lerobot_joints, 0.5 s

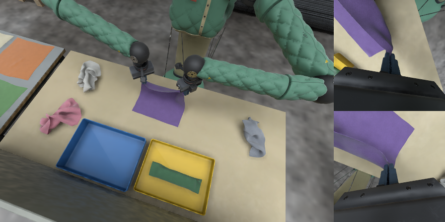R joints 96 50 -109 131 82 -77 -140, 564 -161 141, 0 0 -100, 66 -75 0, 2. L joints 80 42 -90 129 80 -90 -48, 565 77 157, 0 0 -100, -70 71 0, 2. Torso joints 719. Base. Camera 988 84 847, -39 -9 -92, -31 95 4
{"right_j1.pos": 95.6, "right_j2.pos": 50.2, "right_j3.pos": -108.8, "right_j4.pos": 131.3, "right_j5.pos": 82.3, "right_j6.pos": -76.5, "right_j7.pos": -139.9, "right_grip.pos": 2, "left_j1.pos": 80.4, "left_j2.pos": 41.7, "left_j3.pos": -89.5, "left_j4.pos": 128.7, "left_j5.pos": 80.4, "left_j6.pos": -89.9, "left_j7.pos": -48.4, "left_grip.pos": 2, "t1.pos": 719.1, "forward.pos": 0.0, "left.pos": 0.0, "turn_left.pos": 0.0}

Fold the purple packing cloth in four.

{"right_j1.pos": 94.5, "right_j2.pos": 49.5, "right_j3.pos": -109.0, "right_j4.pos": 129.0, "right_j5.pos": 81.6, "right_j6.pos": -75.8, "right_j7.pos": -141.2, "right_grip.pos": 0, "left_j1.pos": 79.8, "left_j2.pos": 41.4, "left_j3.pos": -89.9, "left_j4.pos": 126.3, "left_j5.pos": 79.6, "left_j6.pos": -89.2, "left_j7.pos": -50.5, "left_grip.pos": 0, "t1.pos": 719.1, "forward.pos": 0.0, "left.pos": 0.0, "turn_left.pos": 0.0}
